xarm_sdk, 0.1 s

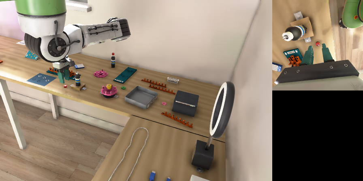R 552 316 53, 0 0 -100, -97 -26 0, 31. Base. Camera 7 -635 684, 66 51 -55, 64 -76 7
arm.set_servo_cartesian([552.2, 316.4, 52.7, 180.0, -0.3, -74.9])
arm.set_gripper_position(284)
base.move(0.0, 0.0, 0.0)

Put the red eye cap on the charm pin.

arm.set_servo_cartesian([552.3, 316.4, 48.3, 180.0, -0.3, -75.0])
base.move(0.1, 0.0, 0.0)
